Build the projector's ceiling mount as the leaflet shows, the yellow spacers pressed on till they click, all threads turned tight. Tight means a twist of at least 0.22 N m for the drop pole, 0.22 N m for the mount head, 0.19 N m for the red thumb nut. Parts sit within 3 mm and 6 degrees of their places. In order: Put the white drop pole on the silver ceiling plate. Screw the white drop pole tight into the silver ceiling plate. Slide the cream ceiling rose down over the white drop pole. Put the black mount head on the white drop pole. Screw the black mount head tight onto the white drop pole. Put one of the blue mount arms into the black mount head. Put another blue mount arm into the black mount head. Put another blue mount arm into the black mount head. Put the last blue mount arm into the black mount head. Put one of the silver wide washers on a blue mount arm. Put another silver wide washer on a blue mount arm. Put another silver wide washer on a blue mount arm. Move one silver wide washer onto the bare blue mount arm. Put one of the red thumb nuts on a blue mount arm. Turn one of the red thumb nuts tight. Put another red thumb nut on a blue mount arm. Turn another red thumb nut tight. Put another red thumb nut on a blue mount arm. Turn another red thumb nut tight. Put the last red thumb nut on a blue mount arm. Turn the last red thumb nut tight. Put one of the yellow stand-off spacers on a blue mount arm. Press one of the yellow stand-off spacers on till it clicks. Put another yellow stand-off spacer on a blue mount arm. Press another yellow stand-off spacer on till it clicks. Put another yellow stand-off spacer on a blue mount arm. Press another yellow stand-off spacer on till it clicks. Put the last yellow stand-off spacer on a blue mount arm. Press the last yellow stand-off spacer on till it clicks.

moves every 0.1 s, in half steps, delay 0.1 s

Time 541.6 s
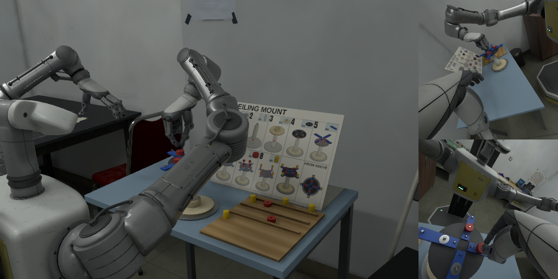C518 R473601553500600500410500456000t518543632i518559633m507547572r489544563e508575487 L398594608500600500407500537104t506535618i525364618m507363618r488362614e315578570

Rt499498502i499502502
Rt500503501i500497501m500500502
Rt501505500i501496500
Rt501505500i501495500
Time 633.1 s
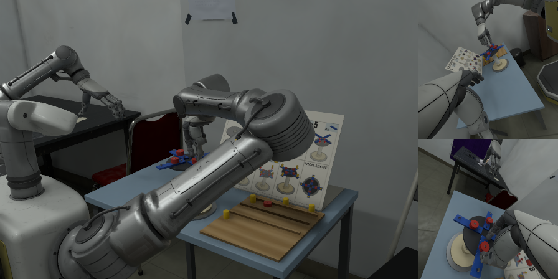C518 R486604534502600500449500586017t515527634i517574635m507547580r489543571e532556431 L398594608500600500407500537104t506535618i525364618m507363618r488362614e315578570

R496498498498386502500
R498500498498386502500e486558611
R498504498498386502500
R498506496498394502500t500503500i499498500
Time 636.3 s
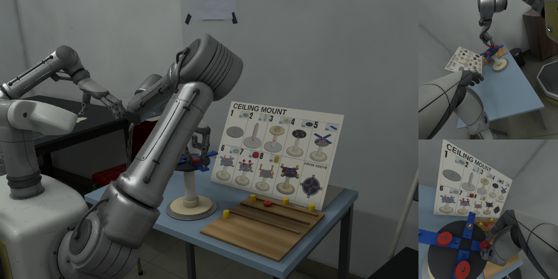C518 R486606534498600501599502511009t516533634i517568635m507548568r489547560e497528452 L398594608500600500407500537104t506535618i525364618m507363618r488362614e315578570

R498498496496622498500t500514496e402504584
R496498496496606500500t500514496e409508570
R496496498498586500500t500511497i502489497e425510556
R498496498500552498500t500504499i500496499
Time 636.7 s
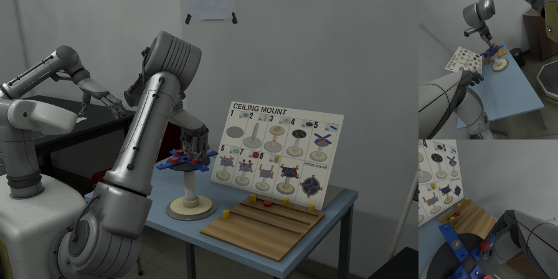C518 R486606534499600500575501434009t516533634i517567635m507548568r489547560e478528467 L398594608500600500407500537104t506535618i525364618m507363618r488362614e315578570

R498494498t500500499i499500500
Rt500499500i499500500
R498494496500496500500i500500499
R498494498500472500500t500499500i500500499
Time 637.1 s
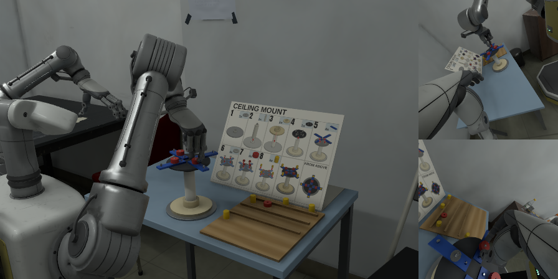C518 R486605534500600500558500419011t515531634i517569635m507548568r489547560e473528471 L398594608500600500407500537104t506535618i525364618m507363618r488362614e315577570

R500494498500442500500t500498500i500502500
R500496496500412500500t500497500i500503500e524476450
R501498494502394500500t500497500m500500501
R500500496502384500500i500502500m500499506r500498505
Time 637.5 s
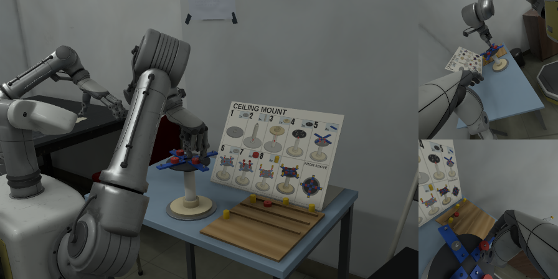C518 R486605534500600500584500445014t515529634i517571635m507548568r489547560e476525465 L398594608500600499407500537104t506535618i525364618m507363618r488362614e315578570

R500500496502382500500r500497507e579492421
R500502496502384500500i500501500m500500507r500497507
R498502498502384500500m500500502r500499505
R500504498502384502500m499500502r500500504e609538421
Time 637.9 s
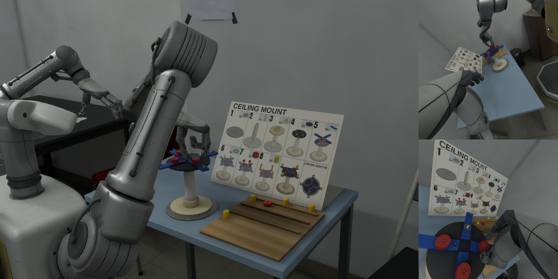C518 R486605534500600500597500525017t515528634i517573635m507547575r489543567e491523448 L398594608500600500407500537104t506535618i525364618m507363618r488362614e315578570

R500506496502386502500m499500502
R500506496502398502500
R502506496502418502500m500500502e570550456
R502502498502452502500i499500500m500500502
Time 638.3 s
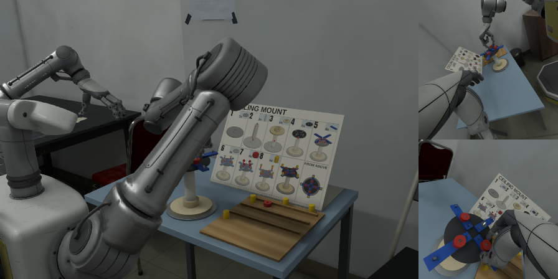C518 R486606534500600500544500590017t515528634i517574635m506547577r489543571e514534432 L398594608500600500407500537104t506535618i525364618m507363618r488362614e315578570

Rm500500502
Rm500500502
hold
R502500496
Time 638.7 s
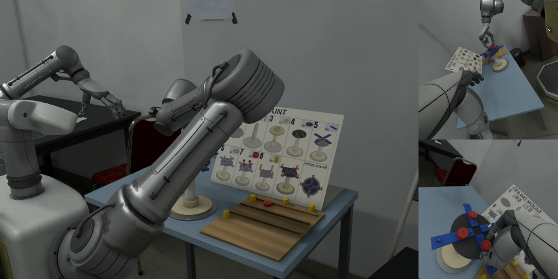C518 R486606534500600500531500595017t515528634i516574635m507547579r489543571e516535430 L398594608500600500407500537104t506535618i525364618m507363618r488362614e315578570

hold
hold
hold
R500500498t500503500i500498500
R500502498t501504500i500496500
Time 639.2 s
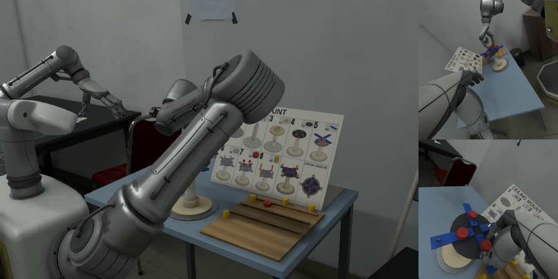C518 R486607534499600500532500595017t515528634i516574635m507547580r489543571e516535430 L398594608500600500407500537104t506535618i525364618m507363618r488362614e315578570

hold
R500500496t500503500i500496500
Rt500503500i500496500
Ri500501500
Rt500506498i501492498
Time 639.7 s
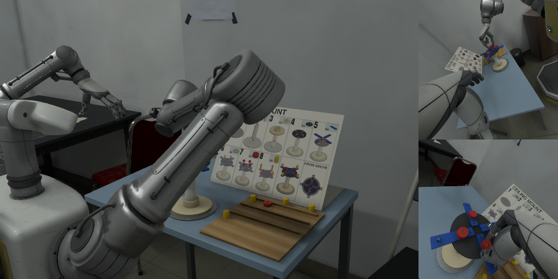C518 R486607534499600500532500595010t516533634i516571635m507547580r489543571e516536430 L398594608500600500407500537104t506535618i525364618m507363618r488362614e315578570

Rt502524492i504475491m500500497r500500498
Rt504538482i507461481r500500497
Rt505542478i508458477m500500496r500500497
Rt505542478i509458476m500500497r500500497
Rt505541479m500500497r500500497
Rt505541479i508457476m500500497r500500497
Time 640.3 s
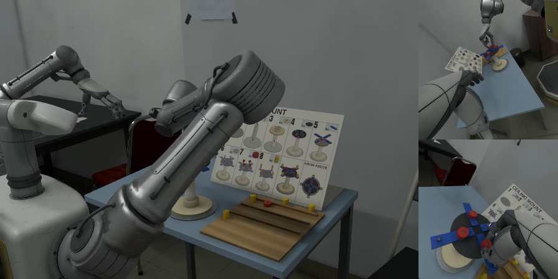C518 R486607534499600500532500595006t516536633i517569635m507547576r489543567e516536430 L398594608500600500407500537104t506535618i525364618m507363618r488362614e315578570

Rt505541479m500500497r500501497
R500498498500506500500t505541479m500500497r500501497
R500498498500516500500t505541479m500500497r500501497
R500498498500524500500t505541479m500500497
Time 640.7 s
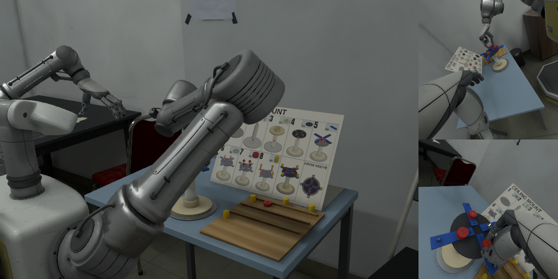C518 R486607534499600500534500594007t516535633i517569635m507547572r489544563e516535430 L398594608500600500407500537104t506535618i525364618m507363618r488362614e315578570

R500498498500528500500t505541479m500501497r500501498
R500498498500526500500t505541479i508458477
R500498498500522500500t505541478m500501499r499502499
Rt505541478
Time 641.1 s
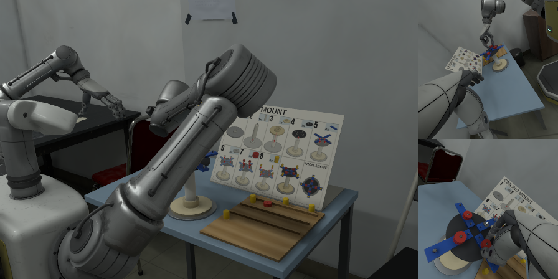C518 R486607534499600500550500587007t516535633i518568635m507548568r489545561e513533433 L398594608500600500407500537104t506535618i525364618m507363618r488362614e315578570

Rt505541478
Rt505541478
Rt505541478
Rt505541478
Rt505541478
Rt505541478
Rt505541478
R500498498500504500500t505541478
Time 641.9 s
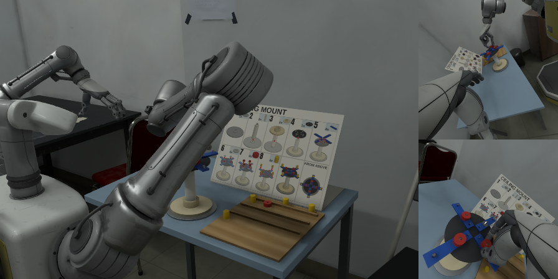C518 R486607534499600500554500584007t516536633i517568635m507548568r488547560e512532434 L398594608500600500407500537104t506535618i525364618m507363618r488362614e315578570

R500498498500510500500t506541478e485490509
R500498498500518500500t506541478
R500498498500522500500t506541478
R500498498500522500500t506541478
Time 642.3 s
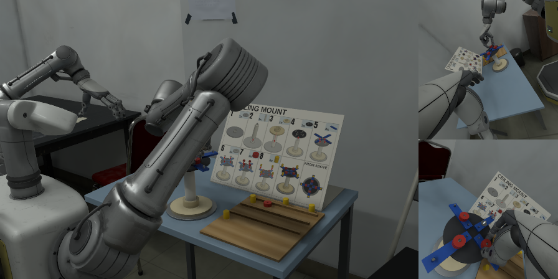C518 R486607534499600500561500579006t516536633i518568635m507548568r488547560e509531435 L398594608500600500407500537104t506535618i525364618m507363618r488362614e315578570

R500498498500514498500t506541478
Rt506541478
Rt506541478
R500498496500502500500t506541478
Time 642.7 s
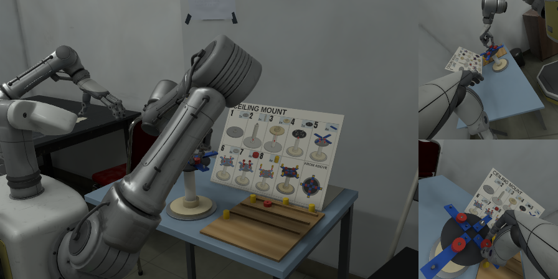C518 R486607534500600500567500575006t516536633i518568635m507548568r488547560e507529437 L398594608500600500407500537104t506535618i525364618m507363618r488362614e315578570

Rt506541478
Rt506541478
Rt506541478
Rt506541478
R500498498502502500500t506541478
R500498498502510500500t506541478
R500498498500518500500t506541478
R500498498500522500500t506541478
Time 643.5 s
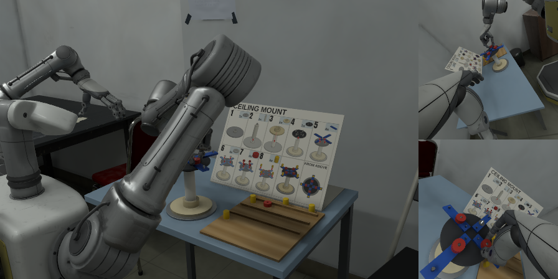C518 R486607534500600501570500572006t516536633i518568635m507548568r488547560e507529437 L398594608500600500407500537104t506535618i525364618m507363618r488362614e315578570

R500498498500522500500t506541478
R500498498500516500500t506541478
Rt506541478
Rt506541478
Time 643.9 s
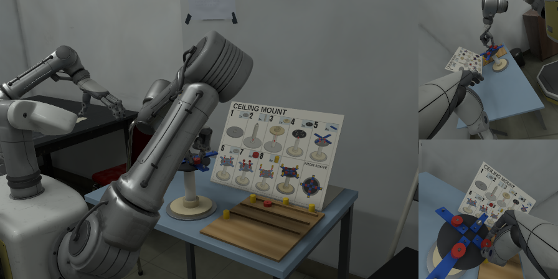C518 R486607534500600501578500563006t516536633i518568635m507548568r488547560e504528440 L398594608500600500407500537104t506535618i525364618m507363618r488362614e315578570

Rt506541478
Rt506541478
Rt506541478
Rt506541478
Rt506541478
Rt506541478
R500498498500510500500t506541478
R500498496500518500500t506541478
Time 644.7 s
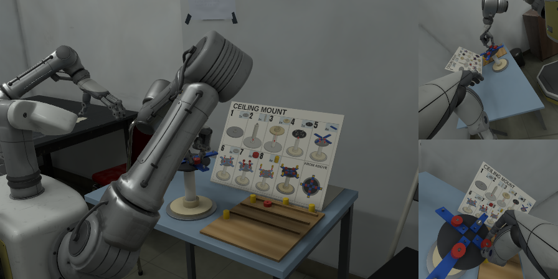C518 R486607534500600500578500563006t516536633i518568635m507548568r488547560e503527440 L398594608500600500407500537104t506535618i525364618m507363618r488362614e315578570

R500498496500524500500t506541478
R500498498500524500500t506541478
Rt506541478
R500498496500506500500t506541478
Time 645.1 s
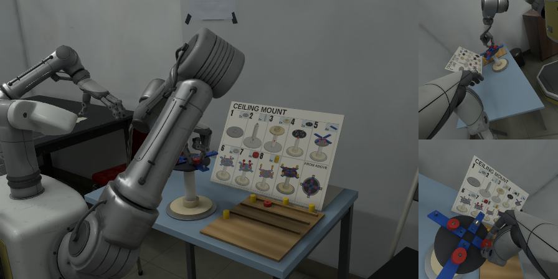C518 R486607534500600500586500551006t516536633i518568635m507548568r488547560e500526443 L398594608500600500407500537104t506535618i525364618m507363618r488362614e315578570

Rt506541478
Rt506541478
Rt506541478
Rt506541478
Rt506541478
Rt507541478
R500498498500504500500t507541478
R500498498500512500500t507541478e485494511
R500496496500518500500t507541478
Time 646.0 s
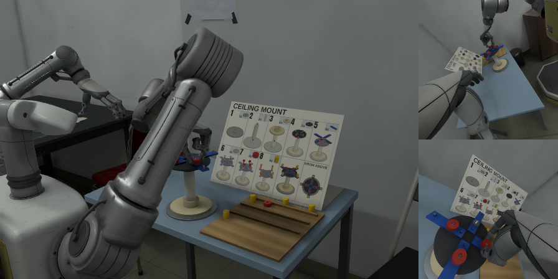C518 R486607534500600500587500549006t516536633i518568635m507548568r488547560e500526443 L398594608500600500407500537104t506535618i525364618m507363618r488362614e315578570

R500498496500522500500t507541478
R500498498500522500500t507541478
R500496498500516500500t507541478
Rt507541478i507459478
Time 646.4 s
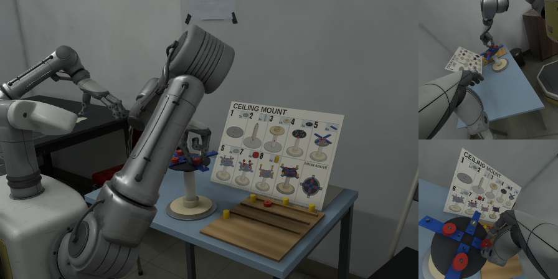C518 R486607534500600500593500537007t516535633i518568635m507548568r488547560e496525446 L398594608500600500407500537104t506535618i525364618m507363618r488362614e315578570

Rt507541478
Rt507541478
Rt507541478
Rt507541478
Rt507541478
Rt507541478
Rt507541478
Rt507541478
R500498496500506500500t507541478
R500498496500514500500
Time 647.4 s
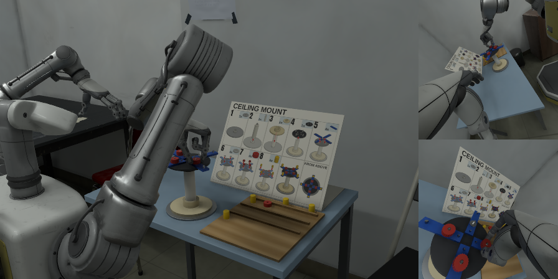C518 R486607534500600500593500536006t516536633i518568635m507548568r488547560e495524446 L398594608500600500407500537104t506535618i525364618m507363618r488362614e315578570

R500498498500522500500
R500498498500524500500
R500498496500520500500
hold
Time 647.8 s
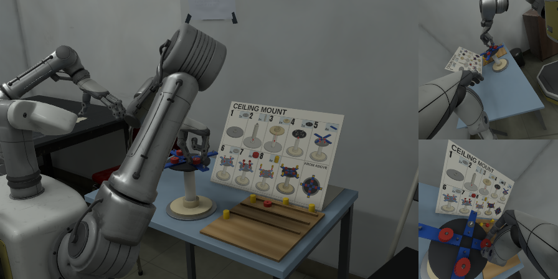C518 R486607534500600500597500524007t516536633i518568635m507548568r488547560e492524449 L398594608500600500407500537104t506535618i525364618m507363618r488362614e315578570

hold
hold
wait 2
R500498498500512500500
R500498498500520500500
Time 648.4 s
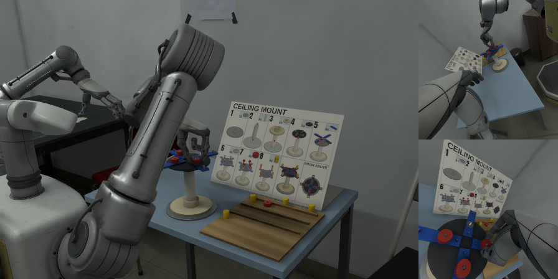C518 R486607534500600500598500522007t516536633i518568635m507548568r488547560e491524449 L398594608500600500407500537104t506535618i525364618m507363618r488362614e315578570

R500498496500524500500e476496522
R500498496500524500500
R500498496500516500500
hold
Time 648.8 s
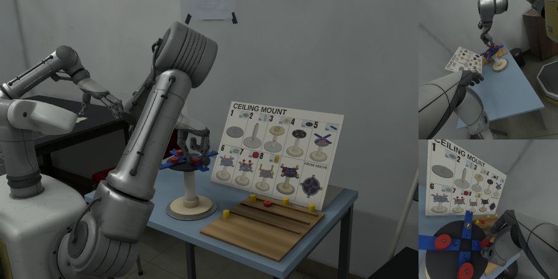C518 R486607534500600500600500508007t516535633i518568635m507548568r488547560e488523452 L398594608500600500407500537104t506535618i525364618m507363618r488362614e315577570

hold
hold
hold
R500498498500512500500
R500498498500520500500
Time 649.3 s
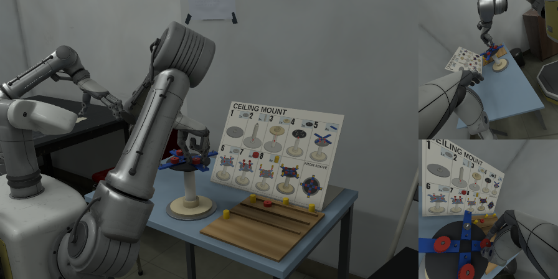C518 R486607534500600500600500506007t516536633i518568635m507548568r488547560e487523453 L398594608500600500407500537104t506535618i525364618m507363618r488362614e315577570

R500498496500524500500
R500498496500524500500
hold
R500498496500508500500
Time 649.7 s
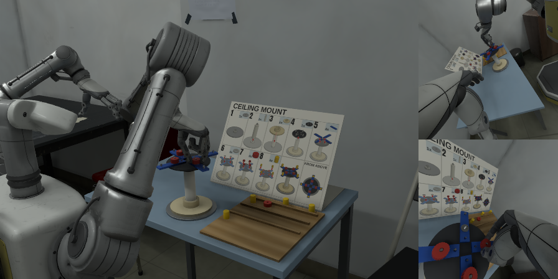C518 R486607534500600500600500493007t516535633i519568635m507548568r488547560e485523456 L398594608500600500407500537104t506535618i525364618m507363618r488362614e315577570

hold
hold
hold
R500498498500510502500
R500498498500516502500t510542477
